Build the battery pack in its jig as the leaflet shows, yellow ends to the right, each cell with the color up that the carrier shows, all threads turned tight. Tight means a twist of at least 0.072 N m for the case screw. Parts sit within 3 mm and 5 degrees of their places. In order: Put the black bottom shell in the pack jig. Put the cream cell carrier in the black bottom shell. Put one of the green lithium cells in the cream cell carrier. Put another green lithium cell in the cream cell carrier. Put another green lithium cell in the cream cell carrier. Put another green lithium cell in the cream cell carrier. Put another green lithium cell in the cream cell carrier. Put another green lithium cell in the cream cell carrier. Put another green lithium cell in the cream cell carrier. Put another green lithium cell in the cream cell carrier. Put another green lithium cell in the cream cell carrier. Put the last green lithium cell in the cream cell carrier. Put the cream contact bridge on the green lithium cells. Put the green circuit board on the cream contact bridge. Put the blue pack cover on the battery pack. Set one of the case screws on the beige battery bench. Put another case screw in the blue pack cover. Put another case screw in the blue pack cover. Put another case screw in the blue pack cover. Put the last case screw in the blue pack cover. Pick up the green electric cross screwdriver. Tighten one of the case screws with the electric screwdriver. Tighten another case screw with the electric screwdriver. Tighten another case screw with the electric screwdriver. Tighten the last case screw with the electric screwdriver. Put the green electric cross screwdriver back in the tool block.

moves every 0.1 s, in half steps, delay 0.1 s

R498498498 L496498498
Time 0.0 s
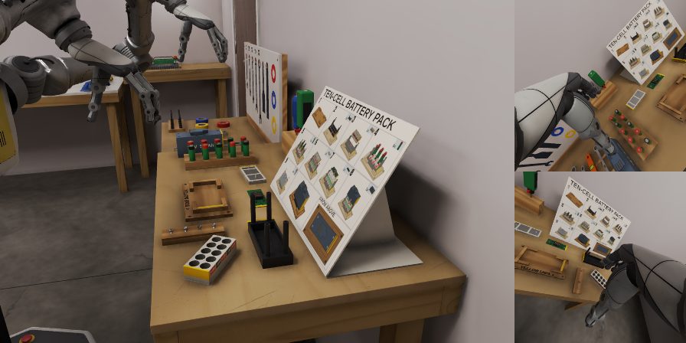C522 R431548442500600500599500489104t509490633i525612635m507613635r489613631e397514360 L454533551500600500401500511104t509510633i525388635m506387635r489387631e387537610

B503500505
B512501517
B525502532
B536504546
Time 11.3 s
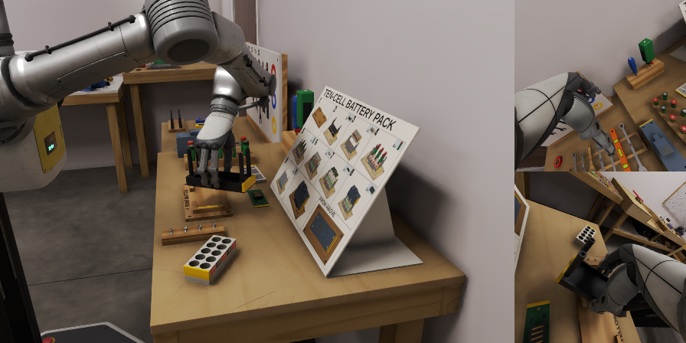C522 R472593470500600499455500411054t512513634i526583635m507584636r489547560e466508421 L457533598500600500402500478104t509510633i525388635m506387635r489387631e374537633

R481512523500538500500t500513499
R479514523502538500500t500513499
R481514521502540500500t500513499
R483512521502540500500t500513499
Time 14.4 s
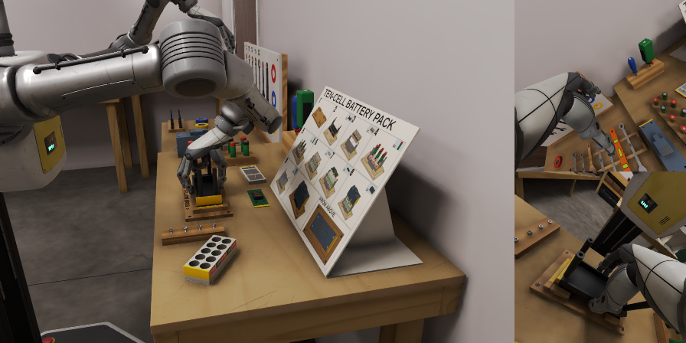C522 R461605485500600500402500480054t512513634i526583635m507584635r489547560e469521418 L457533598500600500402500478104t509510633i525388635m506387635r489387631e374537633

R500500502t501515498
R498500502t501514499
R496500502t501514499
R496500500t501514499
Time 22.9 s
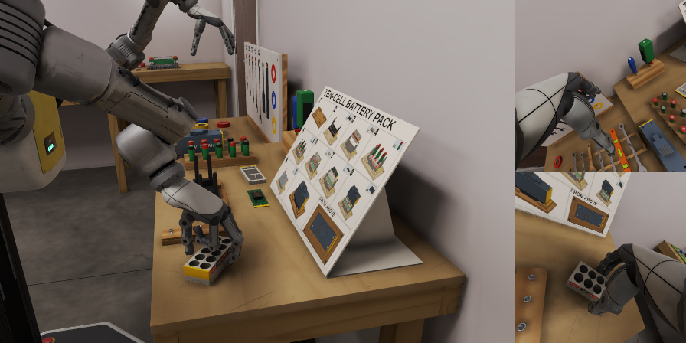C522 R473607413500600500593500464068t512509634i525593635m507592635r489543571e428507354 L457533598500600500402500478104t509510633i525388635m506387635r489387631e374537633

hold
R498498502
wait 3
Rt500502500i500496500m500496500
Rt501506500i500493500m500493500
Rt501509500i500490500m500490500
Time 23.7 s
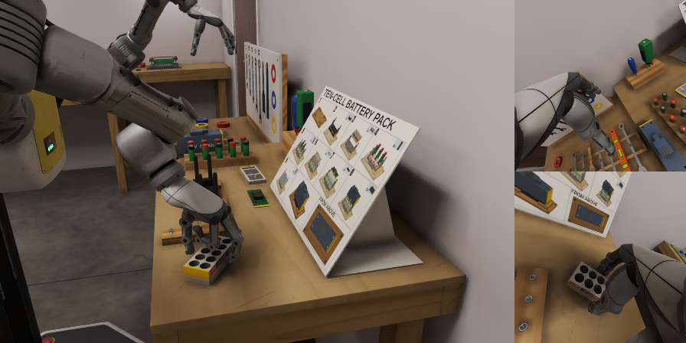C522 R473607414500600500593500464065t512509634i525591635m507591635r489543571e429507354 L457533598500600500402500478104t509510633i525388635m506387635r489387631e374537633

Rt502511500i500490500m500494500
Rt501509500i500495500m500495500
Rt501503500i500496500m500496500
Rt500502499m500497499
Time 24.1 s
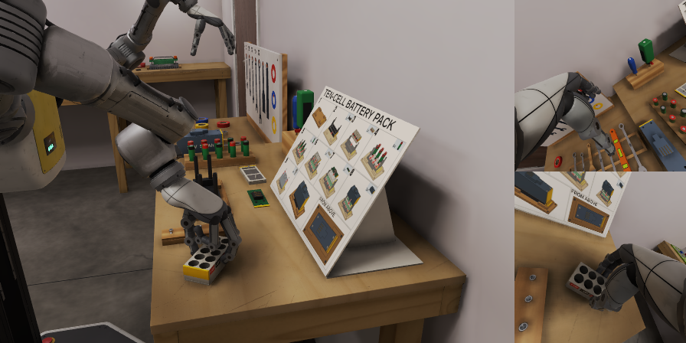C522 R473607414500600500593500464048t513519634i525582636m507583636r489543571e429507354 L457533598500600500402500478104t509510633i525388635m506387635r489387631e374537633

Rt500511498i500493499m500494498r500500497
Rt501520496i499491498m500492497
Rt501521496i499491498m500492498r500500497
R498496498t502522496i499489498m500490498r500500497
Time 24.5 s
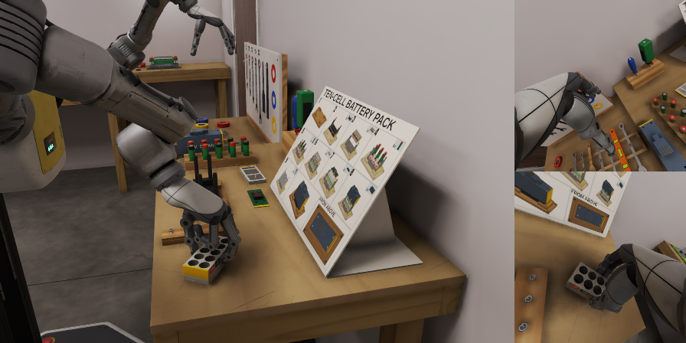C522 R473607414500600500593500464045t513519634i525580635m507581635r489543568e429507354 L457533598500600500402500478104t509510633i525388635m506387635r489387631e374537633

R498492498t501521496r500500497
R498482500t501520496r500500497
R498472502t501519497i499490499m499491498r500500497
R495462514500496500500t501517497i499491499m499492498r500501497
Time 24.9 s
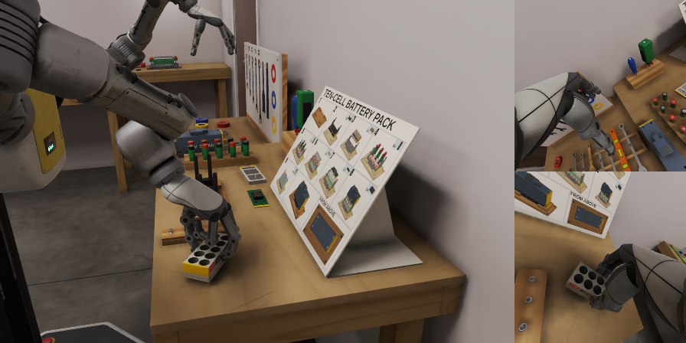C522 R473604414500600500593500464045t513519634i526580635m507581635r489544565e427506353 L457533598500600500402500478104t509510633i525388635m506387635r489387631e374537633

R492452534500492500500t501516497r500501497
R490442556500488500500t501515498i499492499m500493499e515468527
R489436574500484500500t501514498i499493499m500494499r500501498
R486436581500480500500t501513498
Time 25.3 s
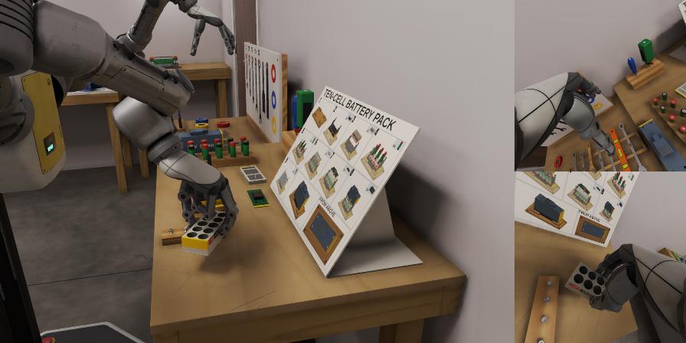C522 R471594422501600500596499471045t513519634i526580636m507581635r489545562e427502355 L457533598500600500402500478104t509510633i525388635m506387635r489387631e374537633

R484438585500480502500t501512498r500501499
R484442587502480502500t501511499i500494499m500495499r500502499
R486448591502478500500t500511499e533458564
R484460593500476500500t500511499e537460572
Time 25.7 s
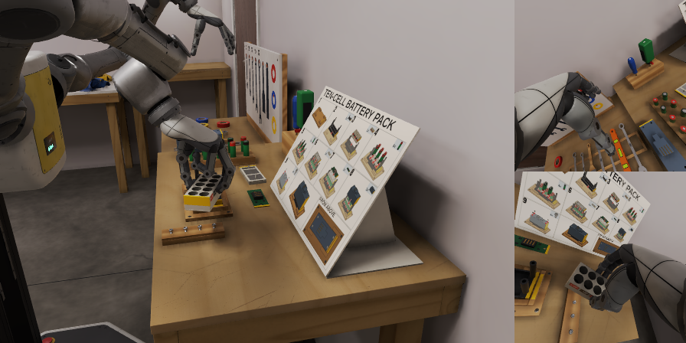C522 R468580443500600500599500487046t513519634i526580636m507581636r489547560e435492368 L457533598500600500402500478104t509510633i525388635m506387635r489387631e374537633

R484472599500476500500t501511499e542466580
R483484601502476500500t501510498i499495499e546476586
R483496601502476500500t501510499e546482590
R481506601502476500500t501510499m500496499e546490594
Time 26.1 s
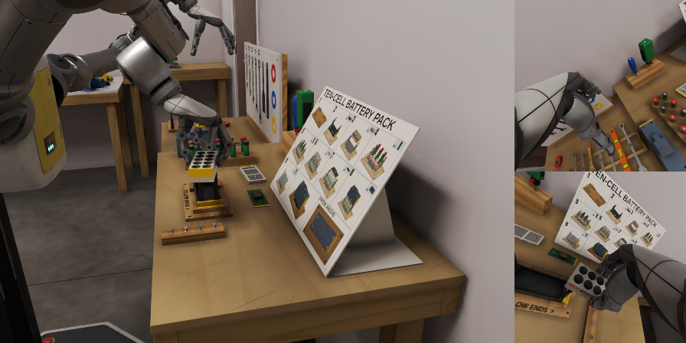C522 R466577461500600499600500502046t513519634i526580636m507581636r489547560e441486381 L457533598500600500402500478104t509510633i525388635m506387635r489387631e374537633

R482514599502476500500t501511498m500495498e544500596
R484516589502478500500t501512498e538504586
R487514571502482500500t501512498
R492510546502488500500t501513498i499493499m500494499
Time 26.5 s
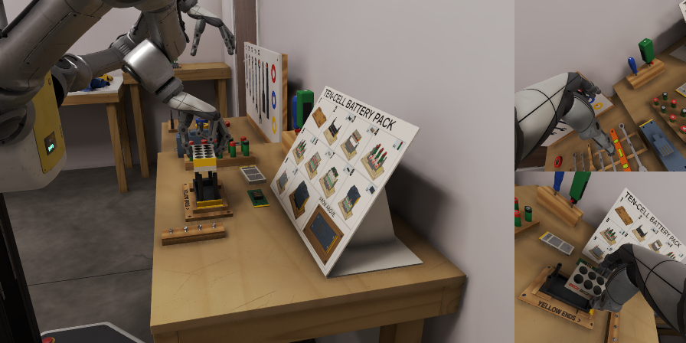C522 R462580481500600499598500518046t513519634i525580635m507581635r489547560e450485401 L457533598500600500402500478104t509510633i525388635m506387635r489387631e374537633

R497504518t501515498
Rt501515498
R498498496t501515498
Rt501513498m499493498
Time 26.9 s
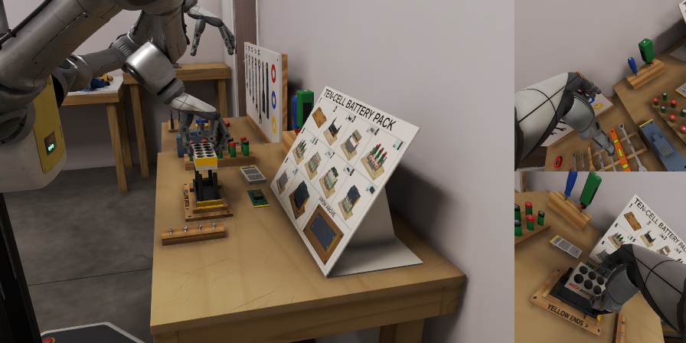C522 R462581486500600500598500522045t513519634i525581636m507581636r489547560e453486407 L457533598500600500402500478104t509510633i525388635m506387635r489387631e374537633

Rt501513498
R498502498t501512498m500494498
R498516498t501512499i500493499
R496534498502502500500t501512499
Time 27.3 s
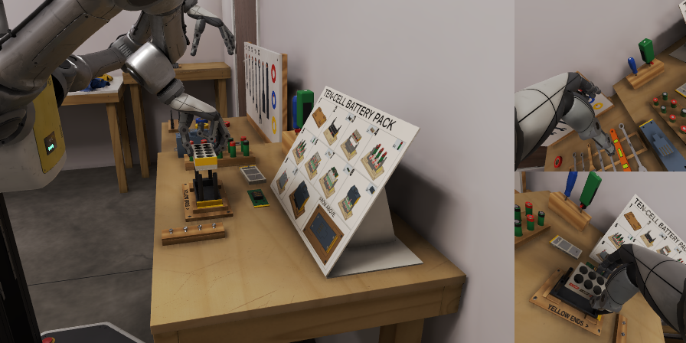C522 R462582486500600500598500522045t513519634i525580636m507581635r489547560e453486408 L457533598500600500402500478104t509510633i525388635m506387635r489387631e374537633

R498552498t501512498
R498564498
R498562498t501512498i499494499m499495499e525538533
R498552498
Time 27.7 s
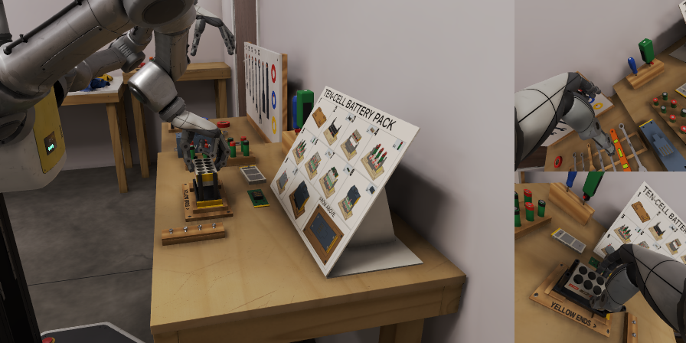C522 R461594486500600501598500521045t513519634i526580636m507581635r489547560e458494413 L457533598500600500402500478104t509510633i525388635m506387635r489387631e374537633

R500530498
R500514498t501513498
hold
R496502500
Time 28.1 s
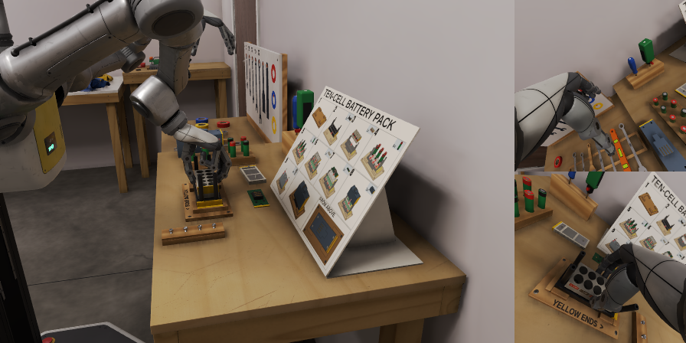C522 R462599486500600501598500521046t513519634i525580636m507581635r489547560e460496415 L457533598500600500402500478104t509510633i525388635m506387635r489387631e374537633

R494500500
R494500498
R496500494
R498502492
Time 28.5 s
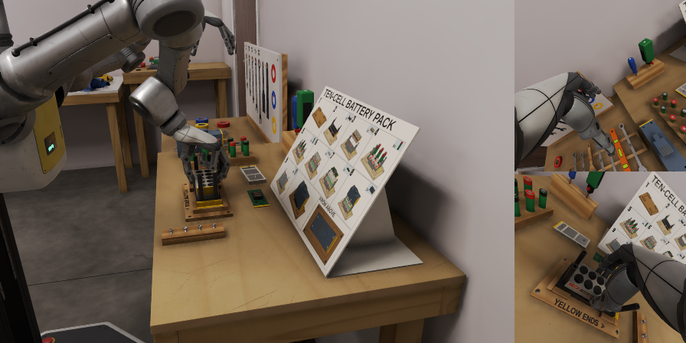C522 R461599486500600501598500521045t513519634i526581636m507581635r489547560e460497415 L457533598500600500402500478104t509510633i525388635m506387635r489387631e374537633

hold
R500500496
R500500500
hold
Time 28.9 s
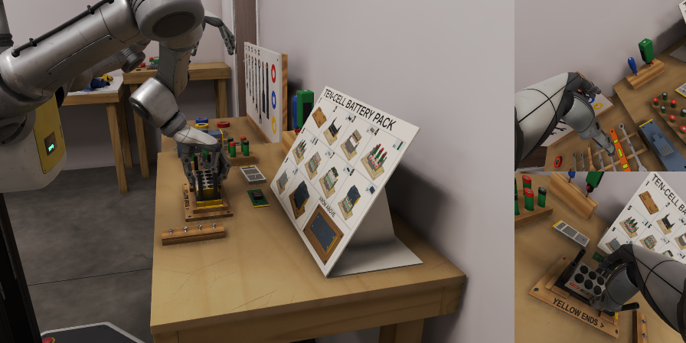C522 R462600486500600501598500521046t513519634i526580636m507581635r489547560e461497415 L457533598500600500402500478104t509510633i525388635m506387635r489387631e374537633

R498500500
hold
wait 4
R498500496498500500500
hold
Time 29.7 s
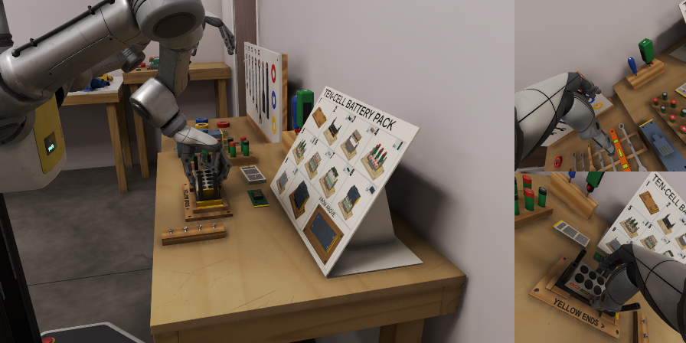C522 R461600486500600501598500521046t513519634i526580636m507581635r489547560e461497415 L457533598500600500402500478104t509510633i525388635m506387635r489387631e374537633

hold
R498498498
hold
hold
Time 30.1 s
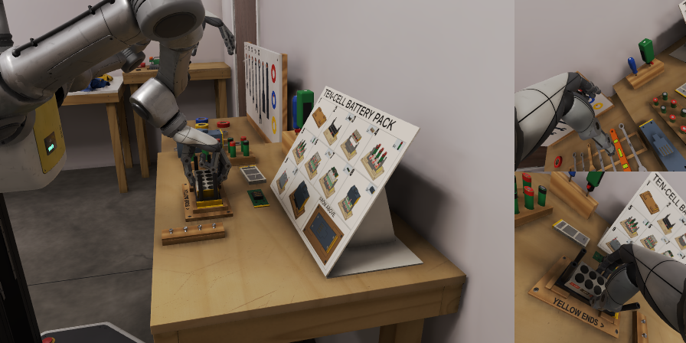C522 R461600486500600500598500521046t513519634i526580636m507581635r489547560e461497415 L457533598500600500402500478104t509510633i525388635m506387635r489387631e374537633

R498494498492500498500
R498488500486500497500t501513498m500494498
R500492502488500497500t501513498
R502498500t501513498i499493499
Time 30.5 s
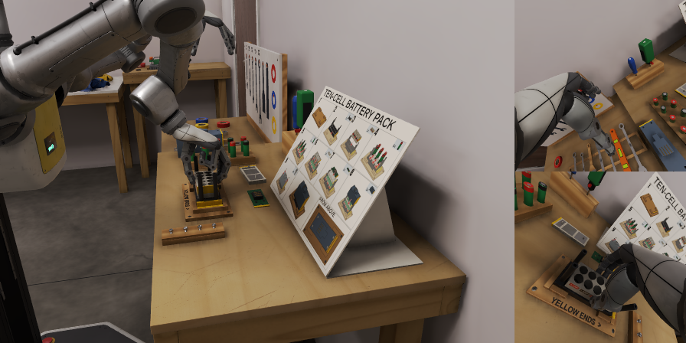C522 R462599486501600494598500521045t513519634i526580636m507581635r489547560e460496418 L457533598500600500402500478104t509510633i525388635m506387635r489387631e374537633

R500502498t501513498m500494499
Rt501513498
R496500500t501513498
Rt501513498
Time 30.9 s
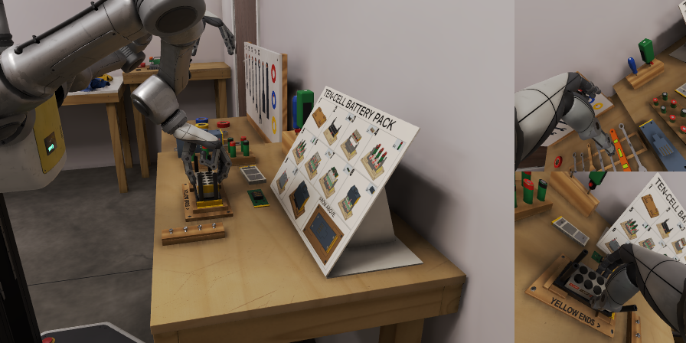C522 R462599486501600493598500521045t513519634i525580636m507581635r489547560e460496420 L457533598500600500402500478104t509510633i525388635m506387635r489387631e374537633

R496500498t501513498
R496500496t501513498
R496500494t501513498
Rt501513498
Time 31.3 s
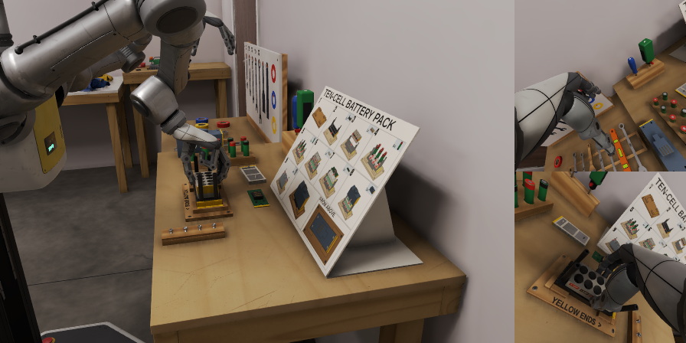C522 R461599486501600493598500521045t513519634i525581636m507581635r489547560e460496420 L457533598500600500402500478104t509510633i525388635m506387635r489387631e374537633

R496500494t501512498
R498500494t501512498
Rt501512498
R500500496t501512498
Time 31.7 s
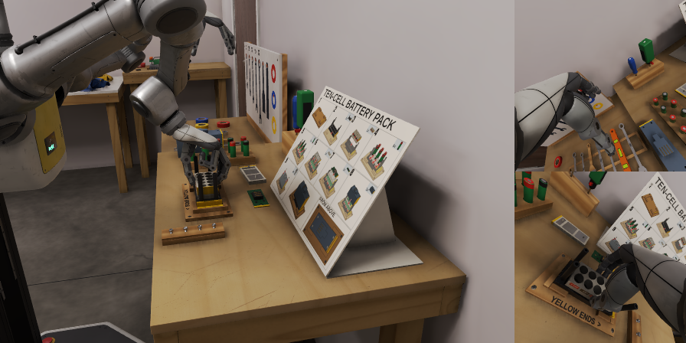C522 R461600485502600493598500521045t513519634i525581636m507581635r489547560e460496420 L457533598500600500402500478104t509510633i525388635m506387635r489387631e374537633

R500500498t501512498
R500500500t501512498
Rt501513498
R498500500t501513498
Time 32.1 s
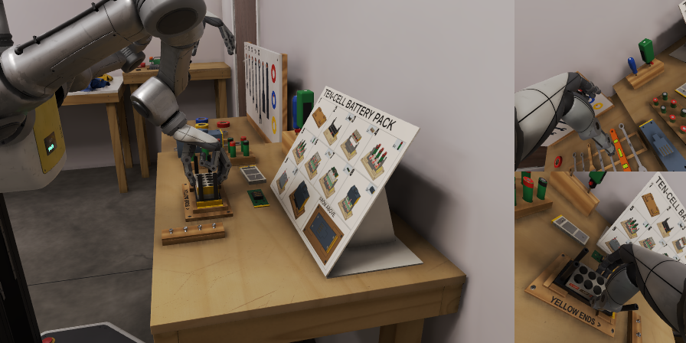C522 R462600485501600493598500521046t513519634i525580636m507581635r489547560e461496420 L457533598500600500402500478104t509510633i525388635m506387635r489387631e374537633

Rt501513498
Rt501513498
R498498498t501513498
Rt501513498
R498496498502500500500t501513498
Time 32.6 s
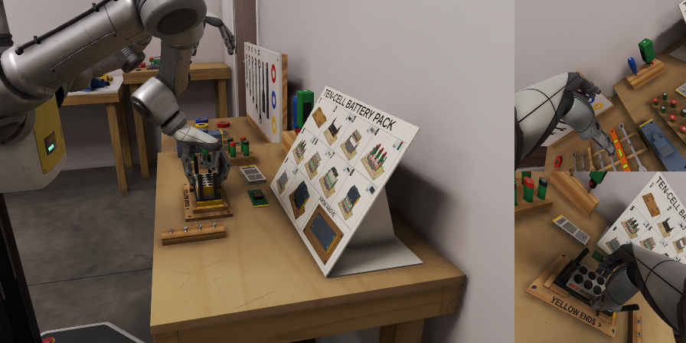C522 R462600486501600493598500521045t513519634i525580636m507581635r489547560e461496420 L457533598500600500402500478104t509510633i525388635m506387635r489387631e374537633

R498492496510502500500t501513498
R498488496518502503500t501513498
R500492496514500503500t501513498
R502498496t501513498
